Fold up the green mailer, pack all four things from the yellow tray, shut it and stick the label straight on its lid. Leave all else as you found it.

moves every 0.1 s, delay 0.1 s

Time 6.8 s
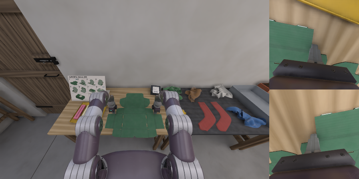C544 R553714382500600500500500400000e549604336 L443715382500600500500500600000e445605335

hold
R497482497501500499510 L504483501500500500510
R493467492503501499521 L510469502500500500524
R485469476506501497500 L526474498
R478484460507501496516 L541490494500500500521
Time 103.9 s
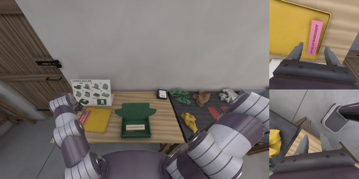C544 R593682294500600500430500428040e579557284 L369696368501600500400501510073e403600321

hold
hold
L500500500
L501500501
L501499500
hold
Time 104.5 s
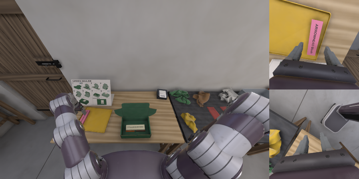C544 R593682294500600500430500428040e579557284 L369696369500600500400500510073e404600321

hold
hold
L501517500500500500497
L501535500
L501540499500500500497
L500532499
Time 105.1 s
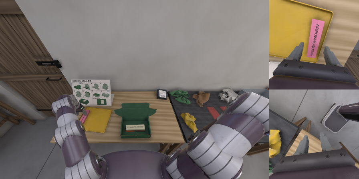C544 R593682294500600500430500428040e579557284 L370705369500600500400501510067e403609323

L501521499
L501511499
hold
hold
hold
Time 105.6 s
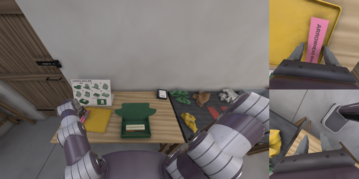C544 R593682294500600500430500428040e579557284 L370713369500600500400500510067e403615323

L500499499500500500497
hold
hold
L501499499500500500497
hold
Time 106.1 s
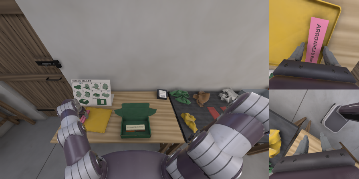C544 R593682294500600500430500428040e579557284 L370713369500600500400500510061e403615323

L500499499500500500497
hold
L500499499500500500497
hold
L501498499500500500497
